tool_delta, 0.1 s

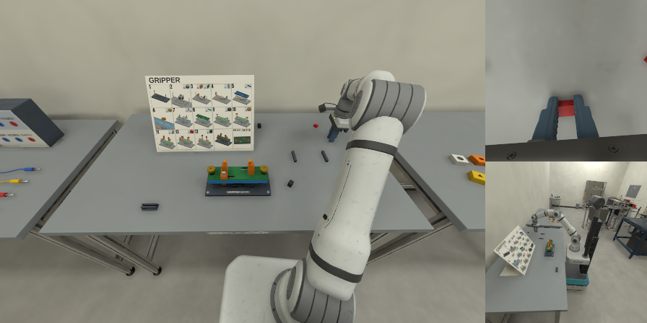R 411 511 630, 0 100 0, 9 0 100, 18. Base. Camera 524, 0 73 68, 100 0 0

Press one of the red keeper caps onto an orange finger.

R505496498500500501490 B500500500
